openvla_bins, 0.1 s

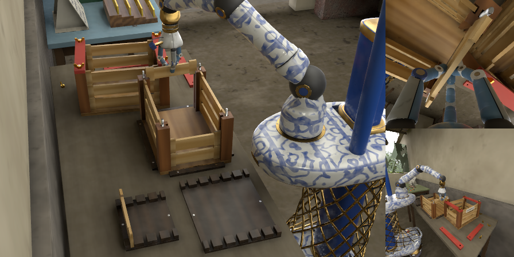R -81 -230 1921, 0 85 53, -27 -51 82, 5, tips 0 -14 147, 6 7 143, -6 7 144. Base. Camera 1953, 0 -80 -59

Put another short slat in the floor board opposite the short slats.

129 128 129 128 128 128 0 128 128 128 128 128 128 128 128 128 128 128 128
